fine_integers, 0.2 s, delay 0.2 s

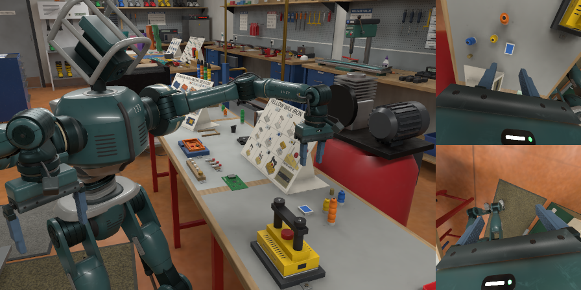R 357 -333 232, 0 0 -100, 0 -100 0, 110. L 545 394 187, -1 0 -100, -50 -87 0, 48. Base. Camera 967 -554 622, -61 71 -36, 76 65 -1
35742,-33299,23210,-31391,18,-12,11000,54534,39424,18724,30353,-8073,-220,4773,0,0,0

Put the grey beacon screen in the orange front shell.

35745,-33291,23176,-31393,14,-9,11000,54522,39000,12617,30401,-7878,-241,4773,1,4,2
